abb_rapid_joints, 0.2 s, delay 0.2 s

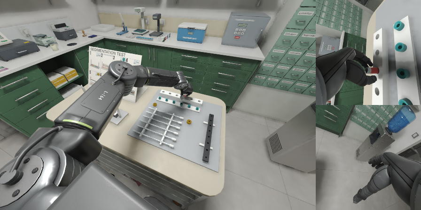R joints 5 123 5 134 83 -64 82, 416 -341 1116, 0 0 -100, 88 -48 0, 81, tips 13 -10 103, 18 89 104, 3 90 105, -11 90 102, -24 88 86. L joints 93 25 -118 62 78 -29 3, 718 172 913, 27 31 -91, -75 66 0, 23, tips 12 -21 105, 20 -57 105, 6 -57 105, -8 -34 55, -17 -33 50. Torso joints 723. Base. Head 29 45. Camera 125 39 1396, 62 35 -71, 49 -87 0
T_ROB_R: MoveAbsJ [4.9,123.4,4.9,133.7,82.9,-64.5,82.1], vmax, fine, tool0;
T_ROB_R: g_MoveTo 80.6;
T_ROB_R: Set_thumb [12.6,-10.4,103.3];
T_ROB_R: Set_index [17.7,89.0,104.3];
T_ROB_R: Set_middle [3.3,89.6,105.3];
T_ROB_R: Set_ring [-10.5,89.9,102.2];
T_ROB_R: Set_little [-23.6,87.9,85.7];
T_ROB_L: MoveAbsJ [92.7,25.1,-117.8,61.7,77.5,-29.5,3.0], vmax, fine, tool0;
T_ROB_L: g_MoveTo 23.1;
T_ROB_L: Set_thumb [12.4,-21.4,104.6];
T_ROB_L: Set_index [20.4,-57.3,105.1];
T_ROB_L: Set_middle [5.8,-56.8,104.8];
T_ROB_L: Set_ring [-8.0,-33.6,55.1];
T_ROB_L: Set_little [-17.5,-32.5,49.9];
Set_torso [723.3];
Set_base [0.0,0.0,0.0];
Set_head [29.3,44.7];

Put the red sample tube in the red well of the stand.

T_ROB_L: MoveAbsJ [92.7,25.1,-117.8,61.7,77.4,-29.4,3.1], vmax, fine, tool0;
T_ROB_L: g_MoveTo 12.7;
T_ROB_L: Set_thumb [12.4,-26.4,104.5];
T_ROB_L: Set_index [20.4,-51.4,105.2];
T_ROB_L: Set_middle [5.8,-52.8,104.8];
T_ROB_L: Set_ring [-8.1,-33.7,55.1];
T_ROB_L: Set_little [-17.3,-32.4,49.9];
Set_base [-0.1,0.0,0.0];
Set_head [29.2,44.7];
